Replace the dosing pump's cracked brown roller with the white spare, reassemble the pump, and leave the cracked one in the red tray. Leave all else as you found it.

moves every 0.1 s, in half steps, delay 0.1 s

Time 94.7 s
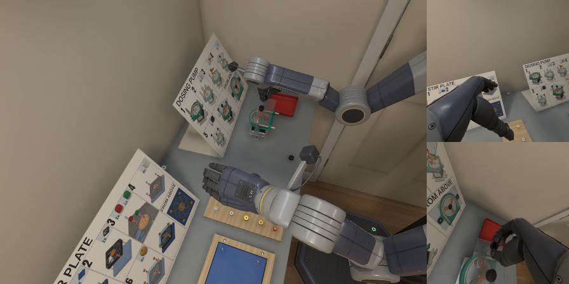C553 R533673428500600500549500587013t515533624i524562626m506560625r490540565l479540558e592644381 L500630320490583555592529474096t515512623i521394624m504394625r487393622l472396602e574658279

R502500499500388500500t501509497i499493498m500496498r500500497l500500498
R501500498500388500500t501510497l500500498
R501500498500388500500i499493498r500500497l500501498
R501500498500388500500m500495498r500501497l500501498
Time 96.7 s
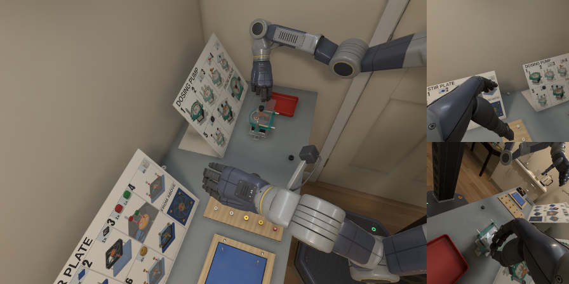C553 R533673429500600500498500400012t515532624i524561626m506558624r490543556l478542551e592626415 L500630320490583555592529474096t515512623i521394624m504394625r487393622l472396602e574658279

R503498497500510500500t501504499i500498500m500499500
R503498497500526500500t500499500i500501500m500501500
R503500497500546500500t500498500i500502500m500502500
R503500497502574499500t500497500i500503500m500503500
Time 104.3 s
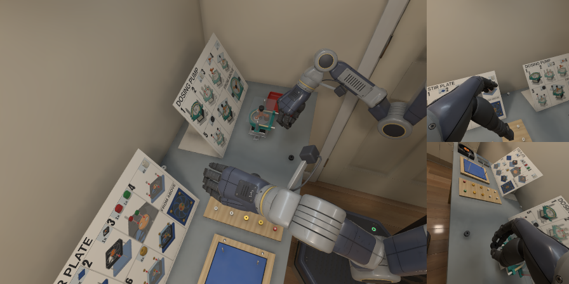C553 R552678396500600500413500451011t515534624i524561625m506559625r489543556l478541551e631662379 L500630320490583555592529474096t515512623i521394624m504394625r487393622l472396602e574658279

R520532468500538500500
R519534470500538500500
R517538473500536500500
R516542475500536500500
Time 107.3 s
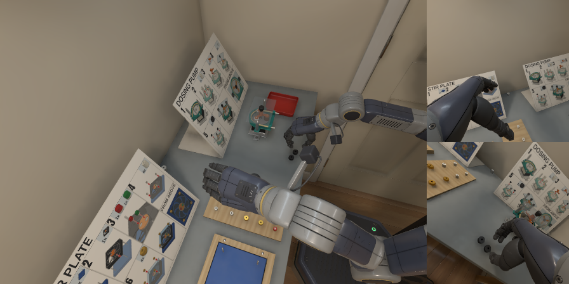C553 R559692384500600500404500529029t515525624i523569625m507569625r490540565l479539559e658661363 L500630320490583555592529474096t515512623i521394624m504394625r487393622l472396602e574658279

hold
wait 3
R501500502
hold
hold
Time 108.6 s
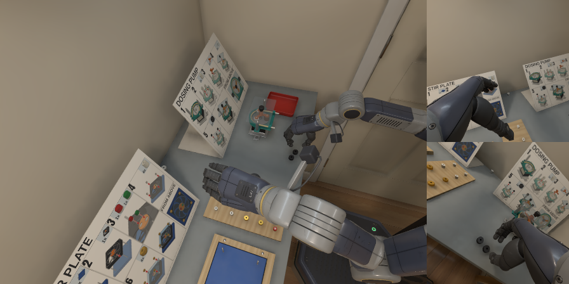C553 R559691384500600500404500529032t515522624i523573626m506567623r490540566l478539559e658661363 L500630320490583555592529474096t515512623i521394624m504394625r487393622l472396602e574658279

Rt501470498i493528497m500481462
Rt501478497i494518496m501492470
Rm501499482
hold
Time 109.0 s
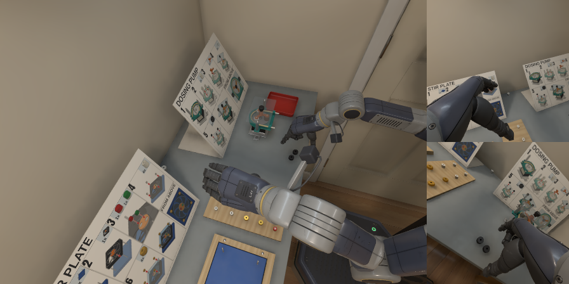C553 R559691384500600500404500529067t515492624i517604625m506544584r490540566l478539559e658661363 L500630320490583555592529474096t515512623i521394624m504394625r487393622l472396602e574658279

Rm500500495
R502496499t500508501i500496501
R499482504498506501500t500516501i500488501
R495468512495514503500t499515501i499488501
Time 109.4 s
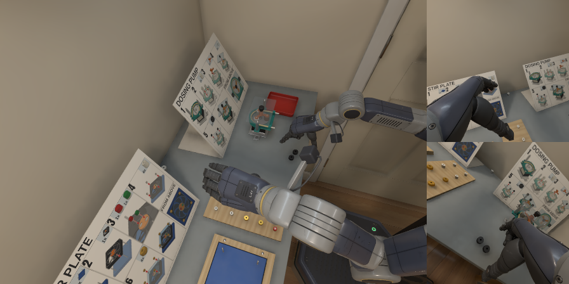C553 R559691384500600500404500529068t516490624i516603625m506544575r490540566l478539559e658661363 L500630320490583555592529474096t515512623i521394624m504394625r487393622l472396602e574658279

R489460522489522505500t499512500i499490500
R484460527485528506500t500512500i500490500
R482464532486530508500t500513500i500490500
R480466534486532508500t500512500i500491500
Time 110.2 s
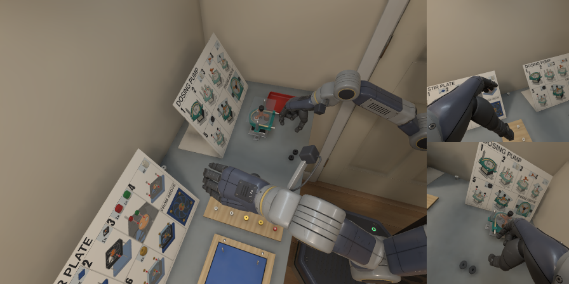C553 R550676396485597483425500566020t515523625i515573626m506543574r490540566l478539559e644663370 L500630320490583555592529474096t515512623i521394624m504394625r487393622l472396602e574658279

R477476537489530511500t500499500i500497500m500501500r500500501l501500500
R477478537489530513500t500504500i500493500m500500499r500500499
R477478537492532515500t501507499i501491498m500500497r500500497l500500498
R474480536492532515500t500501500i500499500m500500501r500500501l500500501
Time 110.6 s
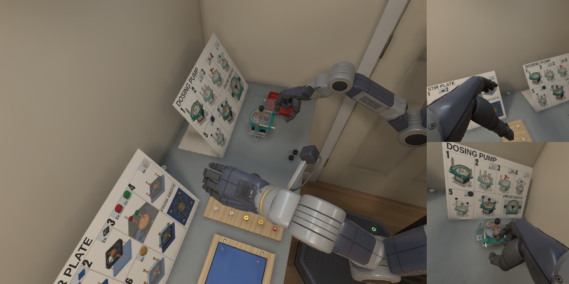C553 R545672403473594480440500580017t515524624i515569625m506544573r490540566l479539559e640663373 L500630320490583555592529474096t515512623i521394624m504394625r487393622l472396602e574658279

R474484536492532515500t499498501i499504501r500500502l500500501
R472488534494530516500t499496501r500500502
R468492534496528516500
R469500531495526514500t500499500
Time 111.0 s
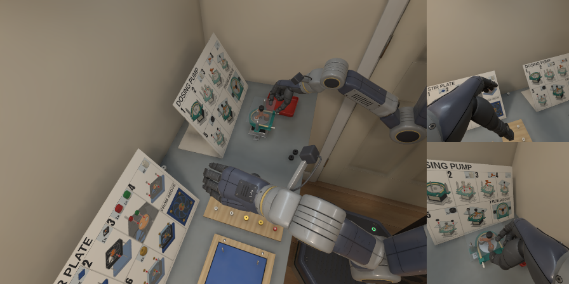C553 R537668412457589483463500593016t515525624i515569626m506544574r490540566l479539560e634663377 L500630320490583555592529474096t515512623i521394624m504394625r487393622l472396602e574658279

R472512520496518509500
R477524506
R481526499
R486522495
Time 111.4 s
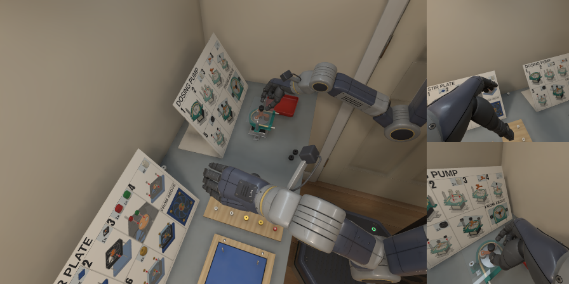C553 R531670416451586486473500596017t515525624i515569626m506544574r490540566l479539560e632662378 L500630320490583555592529474096t515512623i521394624m504394625r487393622l472396602e574658279

R495514495
R499504498
hold
hold
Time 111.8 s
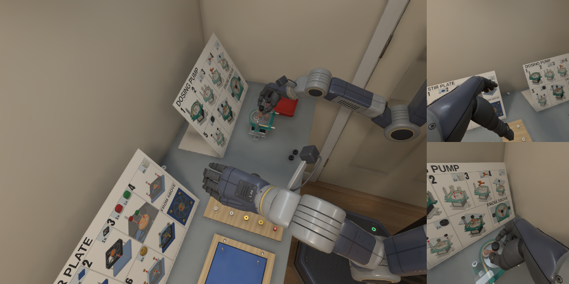C553 R529674415451586486472500596017t515525624i515569626m506544574r490540566l479539560e632662378 L500630320490583555592529474096t515512623i521394624m504394625r487393622l472396602e574658279

hold
Rt500504500i500495500
R502498501500502500500t500505500i500494500
Rt500505500i500494500
Rt500504500i501494500
Rt500504500i501494500
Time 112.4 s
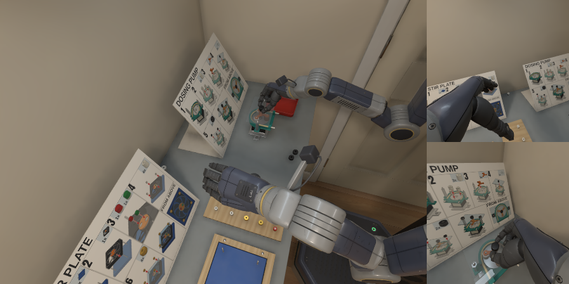C553 R529674416451586486473500596010t515529624i515564626m506544574r490540566l479539560e632662378 L500630320490583555592529474096t515512623i521394624m504394625r487393622l472396602e574658279

Rt500499500i500497500
Rt500504499i500495498m500500499
Rt501509497i501491496m500500497r500500497l500500498
Rt501513496i502489496l501500497
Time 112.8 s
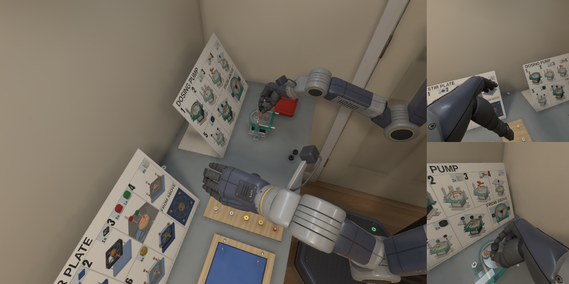C553 R529674416451586486473500596007t515530624i516560625m506544573r490540565l479539559e632662378 L500630320490583555592529474096t515512623i521394624m504394625r487393622l472396602e574658279

Rm500500497r500500497
R502494499m500500497r500500497l501501497
R502480499t501511497m500500497r500500497
R506462498m500500497r500500497l500500498
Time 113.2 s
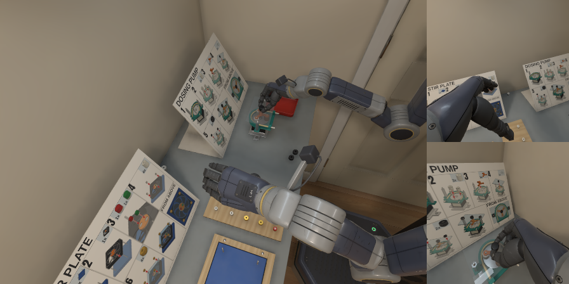C553 R529673416451586486473500596006t515531624i516561625m506544570r490540562l479540556e631662378 L500630320490583555592529474096t515512623i521394624m504394625r487393622l472396602e574658279

R519442495m500500497r500500497l500500498
R537428490
R562428483m500500497r500501498l500501498
R583440478
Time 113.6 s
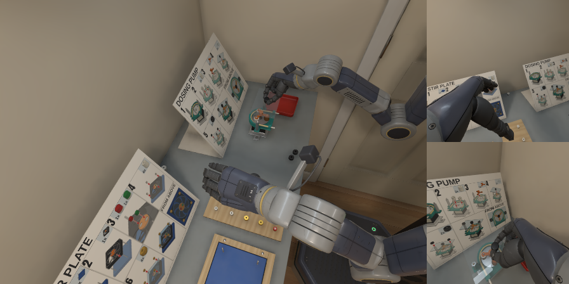C553 R534660414450586486473500596007t515531624i516561625m506544566r490540559l479540553e630662379 L500630320490583555592529474096t515512623i521394624m504394625r487393622l472396602e574658279

R589474478m500500497r500501498l500501498
R584512480
R566556482
R546586488m500501499r499502499l500501500
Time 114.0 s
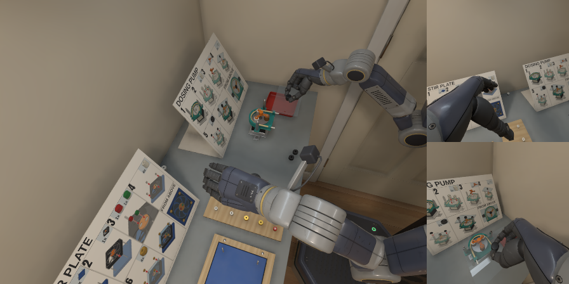C553 R554660409450586486473500596007t515531624i516561625m507544563r490541556l478541551e646663369 L500630320490583555592529474096t515512623i521394624m504394625r487393622l472396602e574658279

R529604492
R517608495
R510610497
R508608500e525488470
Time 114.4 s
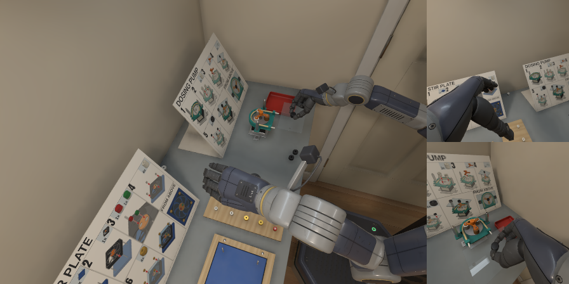C553 R558683408451586486473500596007t515531624i516561625m507545563r490543556l478542551e661660359 L500630320490583555592529474096t515512623i521394624m504394625r487393622l472396602e574658279

R506592498
R504572499
R502550499
R502530499
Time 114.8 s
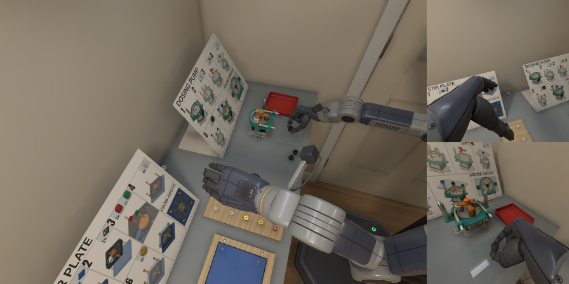C553 R558700408451586486473500596007t515531624i516561625m507545563r490543556l478542551e663658356 L500630320490583555592529474096t515512623i521394624m504394625r487393622l472396602e574658279

R502512499
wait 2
Rt501508498i501492498
Rt500503499i500497499
Rt500499500i500501500
Rt500498500i500502500
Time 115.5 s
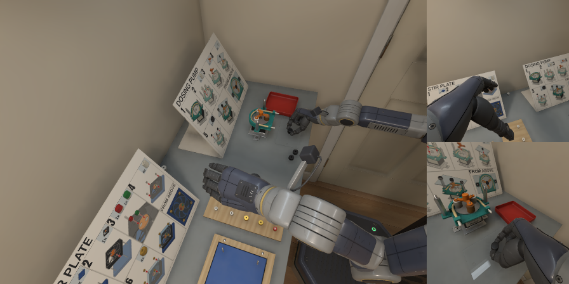C553 R558702408450586486473500596008t515530624i516562625m507545563r490543556l478542551e663658356 L500630320490583555592529474096t515512623i521394624m504394625r487393622l472396602e574658279

R502500499t500497500i500503500
R504494501t500497500i500503500
R511480503t500497500
R516464504500504500500t500499500i500503500m500500502r500498503l500500502
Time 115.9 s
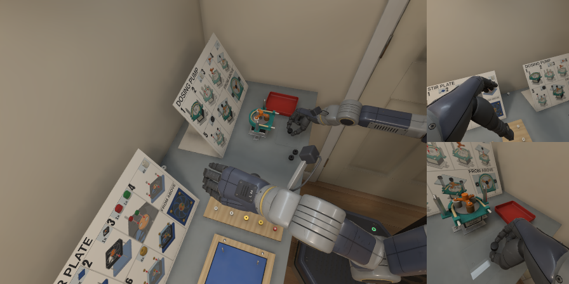C553 R559701409451586486473500596013t515527624i516565625m507545563r490543556l478542551e663658356 L500630320490583555592529474096t515512623i521394624m504394625r487393622l472396602e574658279

R506440507500512500500m500499506r500498506l501498505
R490424509500522500500r500498506l500499503
R465422509500530500500m500499504r500500502l501498505
R447430510500536500500m500500502r500500502
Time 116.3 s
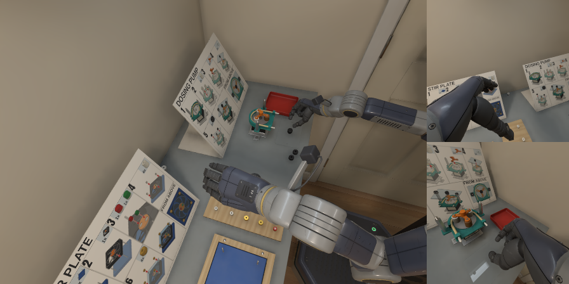C553 R557686411449586494488500599014t515526624i516567626m507544568r490540562l478540556e658660359 L500630320490583555592529474096t515512623i521394624m504394625r487393622l472396602e574658279

R432438510500536500500m500500502r500500502
R424448510500536500500m500500502l500500502
R420464509500534500500m500500502r500500502
R422480509500530500500m500500502r500500502
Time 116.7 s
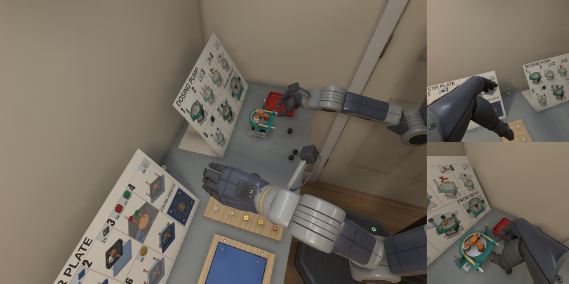C553 R543675413449586506512500599014t515526624i516567626m507544570r490540564l478539559e641663373 L500630320490583555592529474096t515512623i521394624m504394625r487393622l472396602e574658279

R439502506500520500500m500500502r500500502
R462520506500510500500m500500502
R479526506m500500502
R486522504
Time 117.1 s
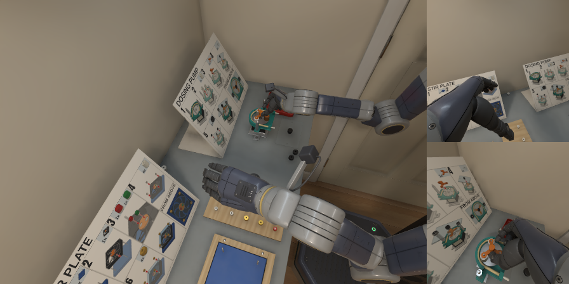C553 R531677415450586513525500597014t515526624i516567626m507544573r490540566l478539559e624660383 L500630320490583555592529474096t515512623i521394624m504394625r487393622l472396602e574658279

R494514502
hold
hold
hold
hold
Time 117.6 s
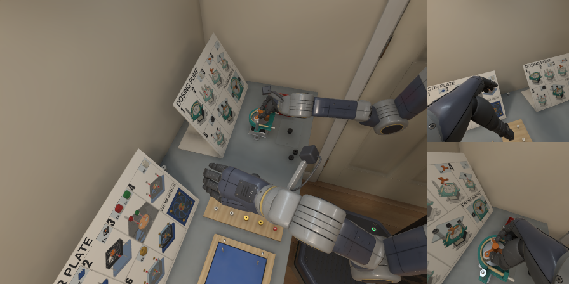C553 R529680415450586513525500597014t515526624i516567626m507544574r490540566l478539559e623660383 L500630320490583555592529474096t515512623i521394624m504394625r487393622l472396602e574658279

hold
Rt500504500i500495500
hold
Ri500495500
Rt500503500i500495500
Ri500495500
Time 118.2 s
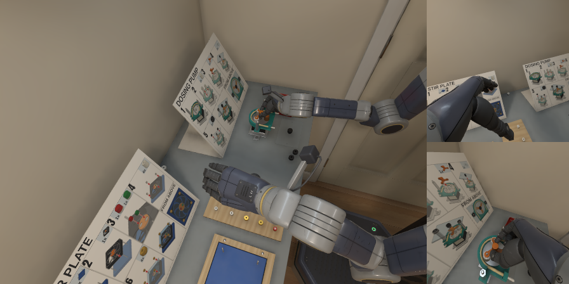C553 R529680415450586513525500597008t515530624i516563626m507544574r490540566l478539559e623660383 L500630320490583555592529474096t515512623i521394624m504394625r487393622l472396602e574658279

Rt499503500i500494500
Rt499500500i500498499
Rt500504499i501494498r500500499l501500499
Rt501509497i502490496m500500497r500500497l501500497
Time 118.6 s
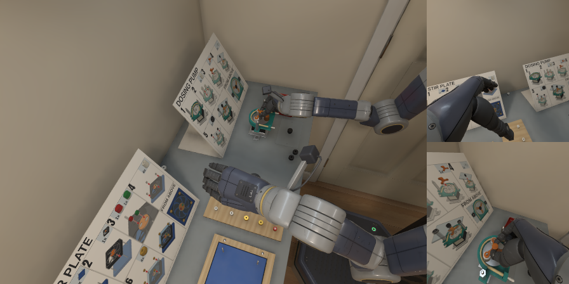C553 R529680415450586513525500597006t515531624i516559626m507544574r490540566l478539559e623660383 L500630320490583555592529474096t515512623i521394624m504394625r487393622l472396602e574658279

Rt501511497i502489496
Rm500500497r500500497l501500497
Rt501511497i502489496m500500497r500500497l501500498
R501488498m500500497l500500498
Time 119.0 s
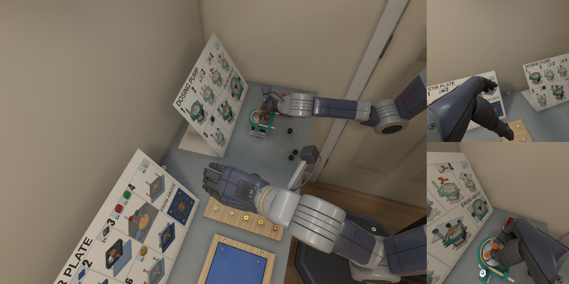C553 R529680415450586513525500597004t515532624i516558625m507544571r490540563l479539556e623660383 L500630320490583555592529474096t515512623i521394624m504394625r487393622l472396602e574658279

R501472498m500500497r500500497l500500498
R505458488500492500500
R512452474500480500500m500500497r500501497l500501498
R516458458500472500500
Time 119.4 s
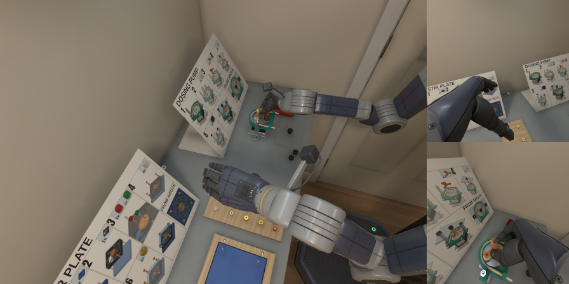C553 R529675414450586512522500597004t515532624i516558625m507544567r490540559l479540554e622660383 L500630320490583555592529474096t515512623i521394624m504394625r487393622l472396602e574658279

R521472447500466500500
R521488440500464500500m500500497r500501498l500501498
R521504439500462500500
R521518439500462500500
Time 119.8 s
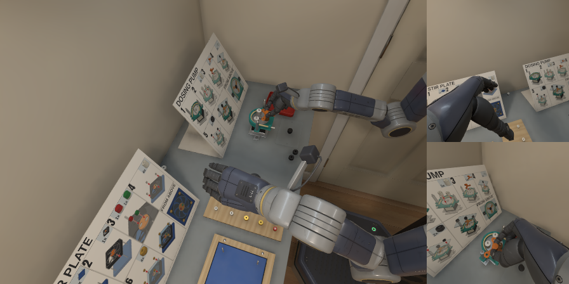C553 R533669401449586498495500600004t515532624i517558625m507544564r490541557l478541552e632662379 L500630320490583555592529474096t515512623i521394624m504394625r487393622l472396602e574658279

R519528441501464502500t502511497m500501499r500502499
R517538448501464502500
R517546454500462500500
R514552461498462501500
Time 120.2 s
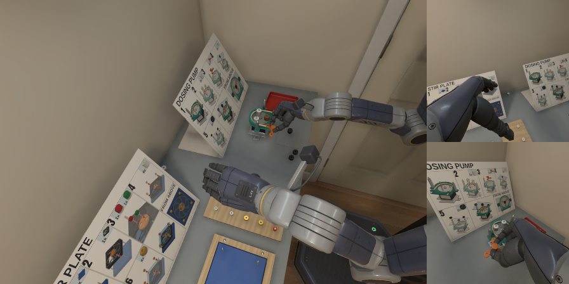C553 R537676388451586484467499594004t516532624i517558625m507545562r490543556l478541551e646663371 L500630320490583555592529474096t515512623i521394624m504394625r487393622l472396602e574658279

R512558468498464501500
R508564477500464500500
R506568482500462500500
R506564490500466500500
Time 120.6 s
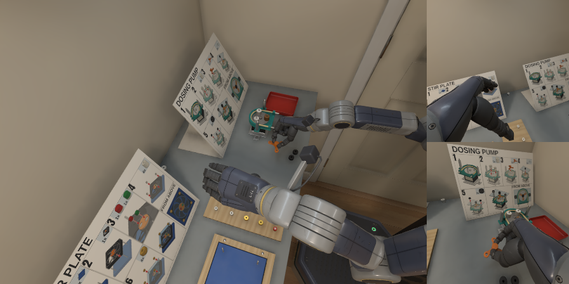C553 R539689381458586470442500582004t516532624i517558625m507545562r490543556l478541551e654662365 L500630320490583555592529474096t515512623i521394624m504394625r487393622l472396602e574658279

R505560495501474502500
R501548498501482502500
R502534499
R502518499
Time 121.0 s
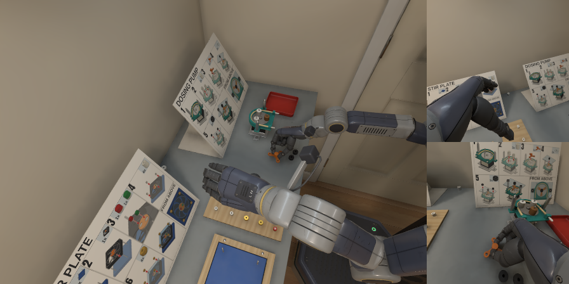C553 R540700380463586464429500571004t516532624i517558625m507545562r490543556l478541551e655662364 L500630320490583555592529474096t515512623i521394624m504394625r487393622l472396602e574658279

hold
hold
Rt501508498i501492498
Rt500503499i500497499
Rt500499500i500501500
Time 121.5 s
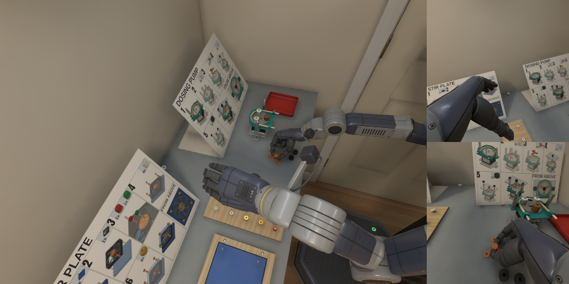C553 R540702380463586464429499570006t516531624i516559625m507545562r490543556l478541551e655662364 L500630320490583555592529474096t515512623i521394624m504394625r487393622l472396602e574658279

Rt500498500i500502500
R502500501t500497500i500503500
R504496501t500496500i500504500
R508482506t500494500i499510500m500499505r500498504l500500503
R516464514500502500500t499496500i499508500m500499506l500499503
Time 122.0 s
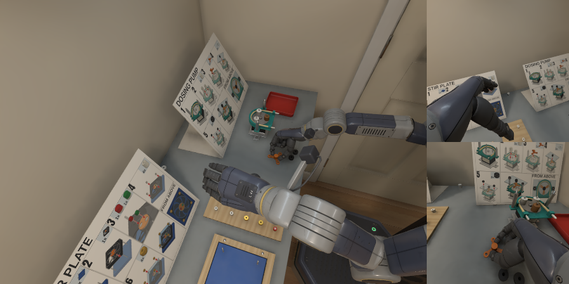C553 R541701381464586463429500570013t516527624i516564625m507545563r490542556l478541551e655661364 L500630320490583555592529474096t515512623i521394624m504394625r487393622l472396602e574658279

R525444524500508500500i499505500m499500506r500498507l501498506
R533428530500514500500m499500506l500499503
R535416538499520498500m500500502l500500502
R536414542499522498500m500500502r500500502l500500502
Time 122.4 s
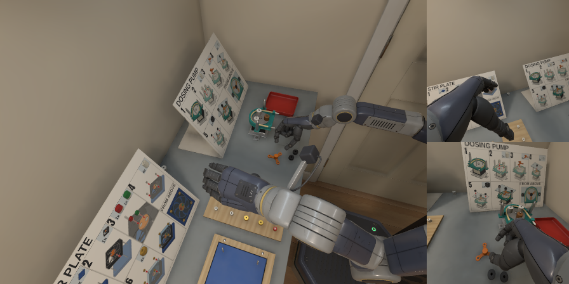C553 R547687387461586467436500577017t515524624i515569625m506544571r490540563l478540556e658661361 L500630320490583555592529474096t515512623i521394624m504394625r487393622l472396602e574658279

R531414547502524499500m500500502r500500502
R527418553502524499500r500500502
R513430563500524500500m500500502r500500502l501500501
R496450571499524498500m500500502
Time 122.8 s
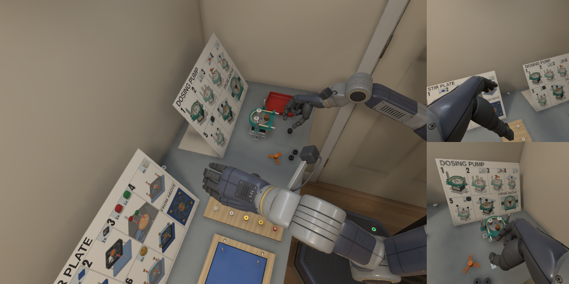C553 R552671397456586474449500586017t515524624i515569625m506544572r490540565l478540558e656661362 L500630320490583555592529474096t515512623i521394624m504394625r487393622l472396602e574658279

R472484574501524498500l500500501
R454518568502524499500
R448548545500522500500
R450562522500520500500
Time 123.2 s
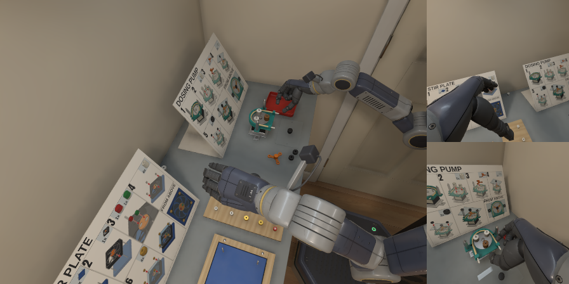C553 R543672414453587483467500594017t515524624i515569625m506544574r490540566l478540559e642663372 L500630320490583555592529474096t515512623i521394624m504394625r487393622l472396602e574658279

R460558505502512499500
R474546495502506501500
R484534494
R488526495500500500500
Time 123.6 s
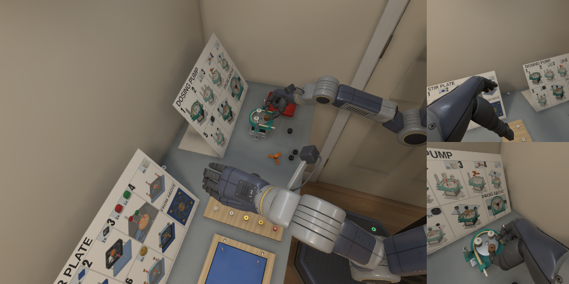C553 R536683414452587487473500596017t515524624i515569625m506544574r490540566l478540559e640663373 L500630320490583555592529474096t515512623i521394624m504394625r487393622l472396602e574658279

R493514496
hold
hold
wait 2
Rt500503500i500496500
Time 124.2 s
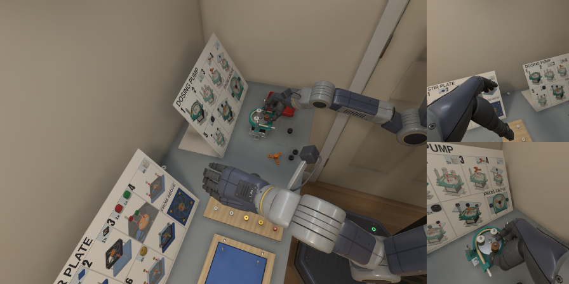C553 R535684413452587487473500596017t515524624i515569625m506544574r490540566l478540559e640663374 L500630320490583555592529474096t515512623i521394624m504394625r487393622l472396602e574658279

Rt500504500i500495500
Rt500504500i500495500
Rt500504500i500495500
Rt500503500i500495500
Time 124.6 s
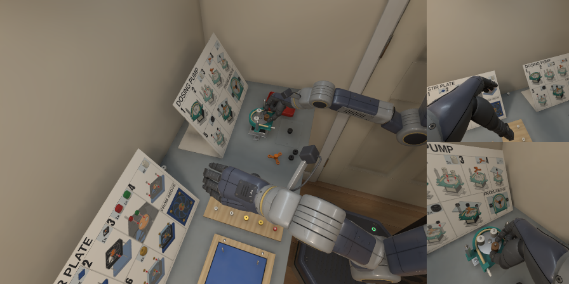C553 R535684413452587487473500596010t515529624i516564626m506544574r490540566l478540559e640663374 L500630320490583555592529474096t515512623i521394624m504394625r487393622l472396602e574658279

Rt500503500i500495500
Rt500499500i500498500
Rt500504499i500495498m500500499r500500499
Rt500508498i501491497m500500497r500500497l501500498
